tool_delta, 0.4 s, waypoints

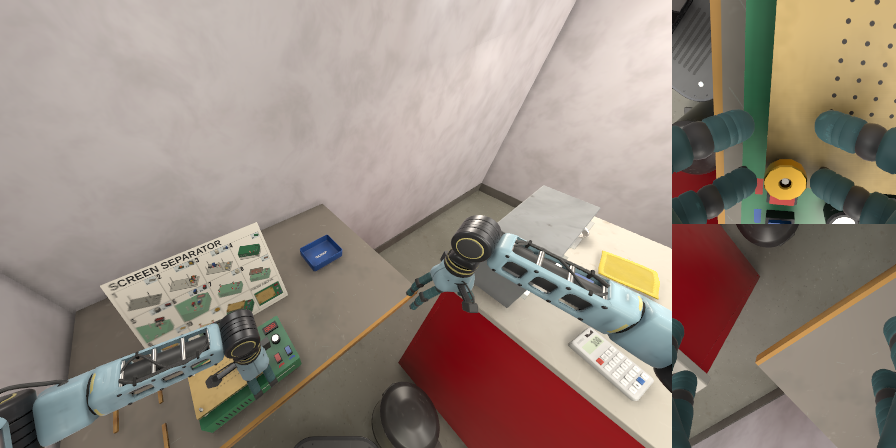R 257 521 282, 0 100 0, -100 0 0, 112, tips 19 -66 131, 19 66 131, -19 66 131, -19 -66 131. L -206 681 162, -7 100 -6, -66 0 75, 28, tips 19 22 109, 19 -22 109, -19 -23 109, -19 23 109. Base. Head 0 43. Camera 776, 0 68 73, 100 0 0

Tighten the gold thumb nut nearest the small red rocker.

R500500500500500500500t500500500i500500500m500500500r500500500 L490483499511500384501t500499500i500500500m500501500r500500500 B500500500
